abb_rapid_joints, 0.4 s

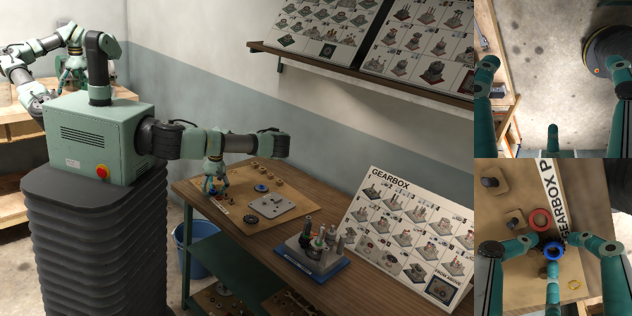R joints 80 53 -102 124 -134 92 131, 386 -239 24, 0 0 -100, -10 100 0, 45, tips 0 -31 147, 26 15 146, -26 15 146. L joints 120 64 -100 88 -130 137 -118, 460 450 320, 0 0 -100, 0 -100 0, 142, tips 0 82 147, 71 -41 147, -71 -41 147. Torso joints 355. Base. Camera -868 -699 842, 86 25 -44, 32 -94 9
T_ROB_R: MoveAbsJ [80.3,52.9,-102.1,124.3,-134.0,91.9,131.1], vmax, fine, tool0;
T_ROB_R: g_MoveTo 44.8;
T_ROB_R: Set_thumb [0.0,-30.5,146.7];
T_ROB_R: Set_index [26.4,14.8,146.4];
T_ROB_R: Set_middle [-26.5,14.9,146.3];
T_ROB_L: MoveAbsJ [119.9,64.1,-99.7,87.7,-129.6,137.5,-117.7], vmax, fine, tool0;
T_ROB_L: g_MoveTo 142.1;
T_ROB_L: Set_thumb [0.0,82.0,146.6];
T_ROB_L: Set_index [71.1,-41.0,146.5];
T_ROB_L: Set_middle [-71.1,-41.0,146.5];
Set_torso [355.3];
Set_base [0.0,0.0,0.0];

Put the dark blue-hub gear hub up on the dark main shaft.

T_ROB_R: MoveAbsJ [80.2,52.9,-102.1,124.3,-134.1,91.8,131.2], vmax, fine, tool0;
T_ROB_R: g_MoveTo 35.3;
T_ROB_R: Set_thumb [0.0,-25.6,146.7];
T_ROB_R: Set_index [22.4,12.7,146.4];
T_ROB_R: Set_middle [-22.5,12.9,146.3];
T_ROB_L: MoveAbsJ [119.9,64.0,-99.7,87.6,-129.6,137.5,-117.7], vmax, fine, tool0;
